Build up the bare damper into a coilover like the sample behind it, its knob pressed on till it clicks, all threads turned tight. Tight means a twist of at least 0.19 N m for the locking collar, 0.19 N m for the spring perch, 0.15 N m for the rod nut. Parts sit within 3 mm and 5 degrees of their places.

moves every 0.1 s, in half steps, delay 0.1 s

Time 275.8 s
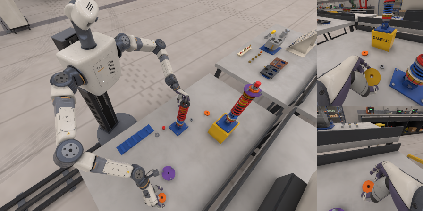C553 R510736270557582506510500400041t515509624i515585625m506544575r490540566l478539559e412653301 L554725422501582442400500499035t515488624i515419625m507456565r490458557l478459552e504668526

L488364469
L488360462500504500500
L485364458500504502500
L486366454500504502500e534464467
L484368451500504500500t501493500m500499499
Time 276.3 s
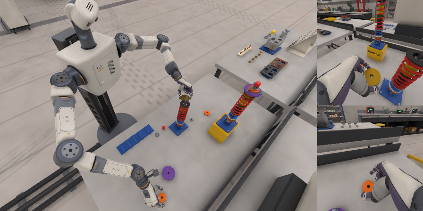C553 R510736270557582506510500400041t515509624i515585625m506544575r490540566l478539559e412653301 L551692413499582442400500502035t515488624i515419625m507456565r490458557l478459552e510657524

L484370449500506500500
L483370447500506500500
L483372447500506500500
L483382449e536456430
L485408458500504500500e527460442
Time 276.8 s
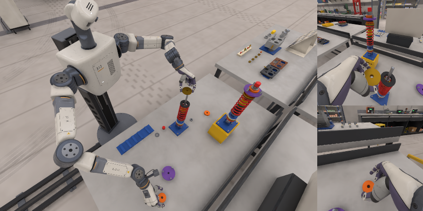C553 R510736270557582506510500400041t515509624i515585625m506544575r490540566l478539559e412653301 L547661401496582443400500506036t515488624i515419625m507455564r490458557l478459552e519649511

L490436469e518470457
L495468485e509486479
hold
hold
hold
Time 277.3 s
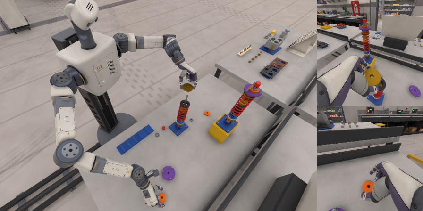C553 R511736270557582506510500400041t515509624i515585625m506544575r490540566l478539559e412653301 L545649396496582443400500507036t515488624i515419625m507455564r490458557l478459552e523643502

hold
L498500481
L498500463
L497502448
L497506450
L497514467
